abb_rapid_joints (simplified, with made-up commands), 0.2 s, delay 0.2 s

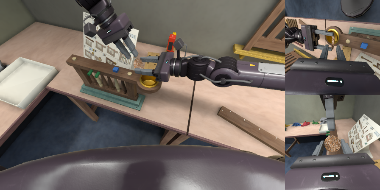R joints 101 65 -120 126 4 8 79, 472 -12 337, 35 90 -24, 93 -36 0, 56. L joints 123 31 -112 92 -56 51 -35, 487 23 378, -19 -49 -85, 31 79 -53, 26. Torso joints 809. Base. Camera 124 -4 684, 51 -2 -86, -4 -100 0
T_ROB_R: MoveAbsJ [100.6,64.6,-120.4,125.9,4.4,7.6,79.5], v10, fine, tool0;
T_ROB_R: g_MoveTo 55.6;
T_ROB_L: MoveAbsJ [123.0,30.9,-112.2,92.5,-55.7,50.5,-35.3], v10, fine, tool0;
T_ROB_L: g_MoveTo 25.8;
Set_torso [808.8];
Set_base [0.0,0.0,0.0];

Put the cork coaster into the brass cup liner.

T_ROB_R: g_MoveTo 51.2;
T_ROB_L: MoveAbsJ [121.4,30.9,-111.8,93.5,-54.8,48.6,-34.5], v40, fine, tool0;
Set_base [0.2,0.1,0.0];
